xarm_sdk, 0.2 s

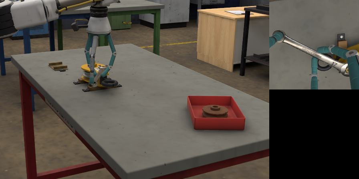R 559 -417 88, -2 1 -100, 49 87 0, 65, tips 0 -86 200, 13 7 199, -13 8 199. Base. Camera 199 -1844 516, 31 90 -31, 95 -32 1
arm.set_servo_cartesian([559.3, -417.1, 87.7, -179.8, -1.2, 150.8])
arm.set_gripper_position(317)
arm.move_thumb(0.0, -86.4, 200.3)
arm.move_index(13.0, 7.3, 198.8)
arm.move_middle(-13.1, 8.5, 199.2)
base.move(0.0, 0.0, 0.0)

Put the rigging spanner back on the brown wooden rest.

arm.set_servo_cartesian([554.1, -413.5, 87.2, -179.4, -1.7, 148.1])
arm.set_gripper_position(243)
arm.move_thumb(-2.0, -83.2, 201.2)
arm.move_index(4.7, 6.0, 196.4)
arm.move_middle(-1.1, 4.5, 195.2)
base.move(0.0, -0.1, 0.0)
